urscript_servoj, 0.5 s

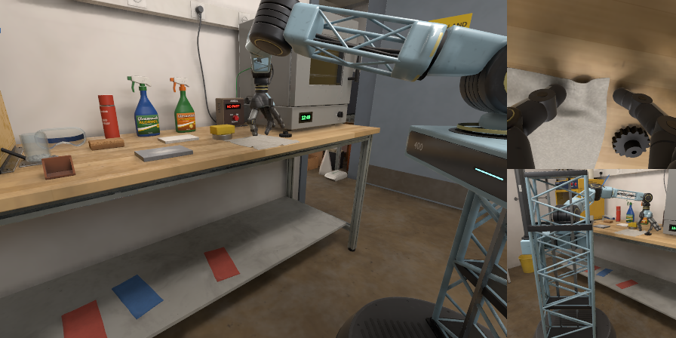R joints 14 73 -75 75 69 80 42, 587 -616 874, -1 -1 -100, -61 -79 1, 57, tips 0 -43 176, 30 124 157, 0 37 178, -30 125 157. Torso joints 437. Camera 494 540 1053, 11 -95 -30, -99 -11 0
servoj([0.2525, 1.2763, -1.3093, 1.3109, 1.2030, 1.3966, 0.7303])
rq_move(159)
set_thumb([0.000, -0.043, 0.176])
set_index([0.030, 0.124, 0.157])
set_middle([0.000, 0.037, 0.178])
set_ring([-0.030, 0.125, 0.157])
set_torso([0.437])

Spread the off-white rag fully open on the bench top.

servoj([0.2500, 1.2860, -1.3190, 1.3143, 1.1933, 1.3699, 0.7293])
rq_move(155)
set_thumb([0.000, -0.042, 0.176])
set_index([0.030, 0.125, 0.157])
set_middle([0.000, 0.040, 0.178])
